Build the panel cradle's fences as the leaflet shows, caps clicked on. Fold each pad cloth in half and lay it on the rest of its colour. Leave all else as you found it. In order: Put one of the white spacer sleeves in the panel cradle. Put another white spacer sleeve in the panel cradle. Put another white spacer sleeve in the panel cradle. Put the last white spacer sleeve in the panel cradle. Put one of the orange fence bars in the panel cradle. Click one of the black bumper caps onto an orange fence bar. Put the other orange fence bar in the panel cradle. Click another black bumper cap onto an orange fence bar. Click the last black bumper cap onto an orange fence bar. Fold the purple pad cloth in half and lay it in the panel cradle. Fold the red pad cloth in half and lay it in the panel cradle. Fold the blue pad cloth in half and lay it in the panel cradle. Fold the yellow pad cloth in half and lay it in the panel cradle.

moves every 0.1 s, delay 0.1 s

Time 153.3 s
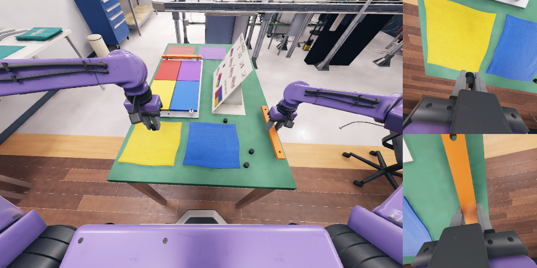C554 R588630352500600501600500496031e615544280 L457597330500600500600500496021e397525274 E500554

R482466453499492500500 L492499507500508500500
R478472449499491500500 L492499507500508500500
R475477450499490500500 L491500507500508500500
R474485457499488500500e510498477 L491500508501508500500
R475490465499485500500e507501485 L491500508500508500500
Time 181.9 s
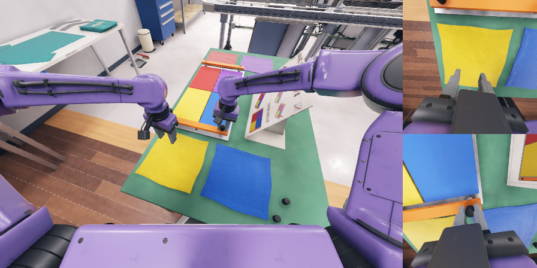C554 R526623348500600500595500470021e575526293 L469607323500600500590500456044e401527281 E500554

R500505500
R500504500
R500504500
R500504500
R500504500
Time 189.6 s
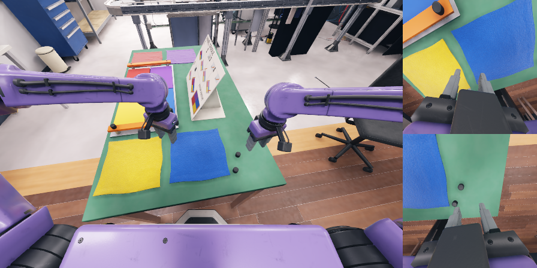C554 R552609315500600500596500529044e609523264 L469607323500600500590500456044e401527281 E500554

L499500500 B483501437
B485501444
B487501452
L499500500 B491501464
R499500501 B494501475
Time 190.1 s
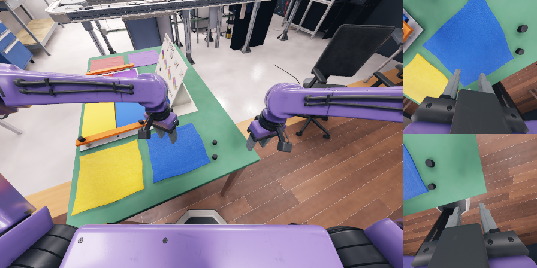C554 R552609315500600500596500529044e610523264 L470607324500600500590500456044e402527281 E500554

B498500487
R498500502 L498501500
L498500500
hold
hold
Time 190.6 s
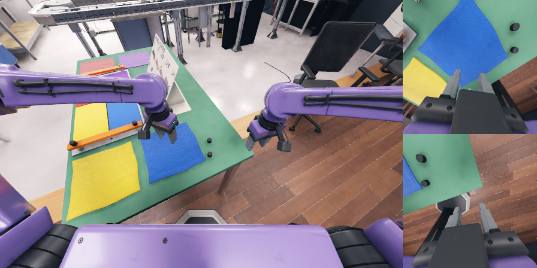C554 R551609316500600500596500529044e609522264 L469607323500600500590500456044e401527281 E500554

hold
hold
hold
R494501504
R487502508
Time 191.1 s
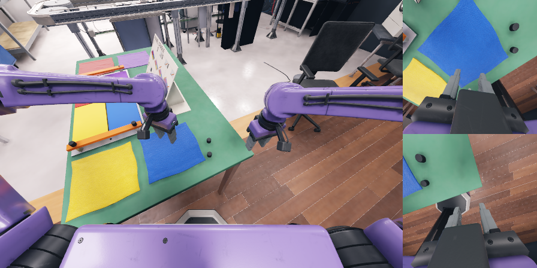C554 R551609316500600500596500529044e609522264 L469607323500600500590500456044e401527281 E500554

R476504514
R468506520
R458511525
R451515529e456501544
R447520531
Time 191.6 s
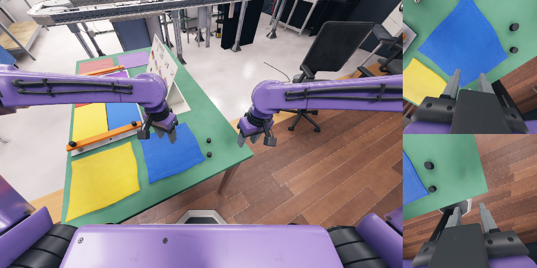C554 R543610321501600499596499529044e601520272 L469607323500600500590500456044e401527281 E500554

R446524532
R447527532
R449529530
R454528527e457522533
R461527522e464523528
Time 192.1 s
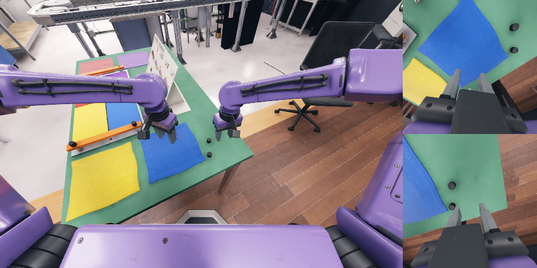C554 R523619333501600499596499529044e581524289 L469607323500600500590500456044e401527281 E500554

R470524518
R478520513501500501500
R487513508
R493507504
hold
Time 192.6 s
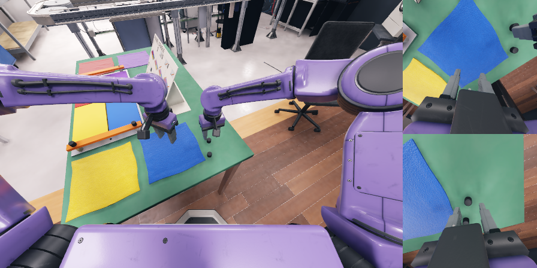C554 R512628340501600499596500529044e570531297 L469607323500600500590500456044e401527281 E500554

hold
hold
R499509501
R498519501
R498527501
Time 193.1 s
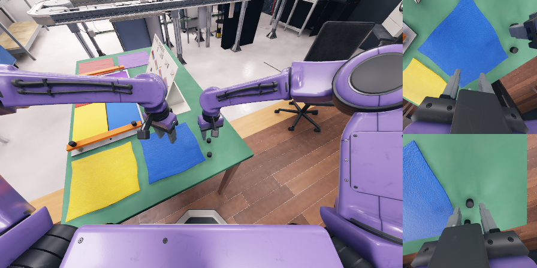C554 R511629341500600500596500529044e569531298 L469607323500600500590500456044e401527281 E500554

R499529501
R500522500
hold
hold
hold
